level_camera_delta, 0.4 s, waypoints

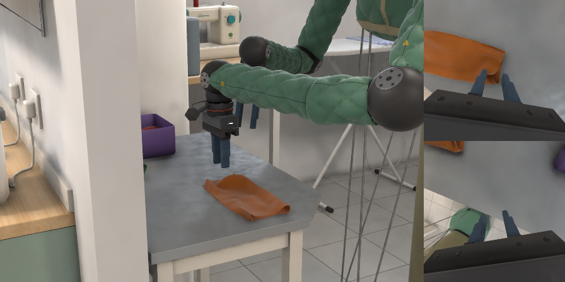R 89 468 1673, -13 96 -24, -87 0 48, 35. L 15 496 1437, 2 100 -4, -43 5 90, 33. Base. Camera 560, 0 30 96, 100 2 0

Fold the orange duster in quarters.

R500500500 L498526502
